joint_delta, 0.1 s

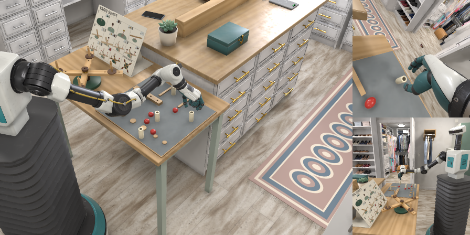R joints 30 40 55 -1 -77 71, 436 -677 909, 0 0 -100, 2 -100 0, 43, tips 15 18 125, 23 76 126, 6 75 126, -10 40 66, -21 39 59. Torso joints 407. Base. Camera -892 -859 2088, 71 14 -69, 21 -98 2

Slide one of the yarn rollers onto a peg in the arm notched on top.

R498493483494518506494t500506500i500495500m500495500r500500499l500500500 B500500500
